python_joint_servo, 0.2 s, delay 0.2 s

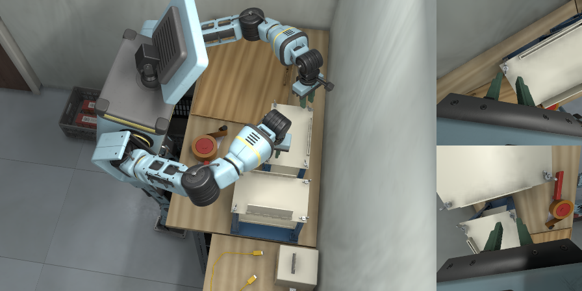R joints 134 22 -105 84 -63 89 147, 498 -103 312, 0 0 -100, -100 -3 0, 30. L joints 116 24 -83 69 -85 95 8, 592 142 304, 12 -12 -99, -62 -79 2, 30. Torso joints 484. Base. Camera 507 -849 1778, -12 45 -89, 98 22 -2
right.servo_j([2.339, 0.386, -1.839, 1.474, -1.106, 1.555, 2.558])
right.gripper.move(0.030)
left.servo_j([2.032, 0.421, -1.448, 1.208, -1.482, 1.652, 0.147])
left.gripper.move(0.030)
torso.move(0.484)
base.move(0.000, 0.000, 0.000)

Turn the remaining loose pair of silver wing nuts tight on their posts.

right.servo_j([2.270, 0.346, -1.742, 1.330, -1.169, 1.651, 1.765])
left.servo_j([2.116, 0.477, -1.562, 1.422, -1.409, 1.641, 1.062])
left.gripper.move(0.042)
